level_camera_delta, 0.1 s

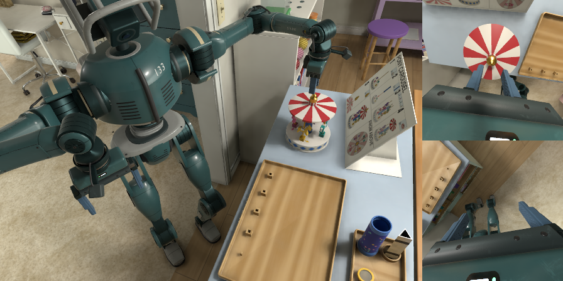R -290 567 391, 0 100 0, -84 0 -54, 110. L 298 672 881, 0 100 0, -45 0 -89, 40. Base. Camera 940, -8 72 69, 99 11 0

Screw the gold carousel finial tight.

R500500500 L462482500500500500500 B500500500
